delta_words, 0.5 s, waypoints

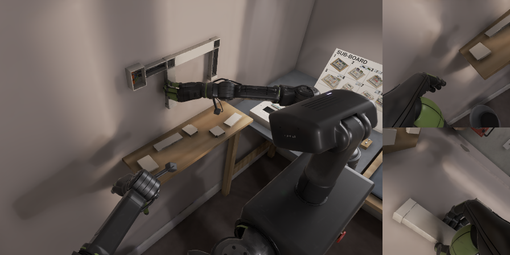R -69 636 931, -69 6 73, -72 4 -69, 35, tips 16 22 124, 21 72 125, 4 72 124, -12 72 121, -28 70 109. L -169 769 498, 0 100 0, 67 0 -74, 96, tips 15 12 123, 21 -106 124, 4 -106 125, -13 -107 122, -28 -104 102. Base. Camera 1769, 1 68 74, 100 -1 0

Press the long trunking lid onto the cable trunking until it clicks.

R right 2 down 2 near 1 cw 1 close 15t503540485i499479495m500491499r500496500l500500500 L left 4 down 3 away 3 tipaway 0 B500500500
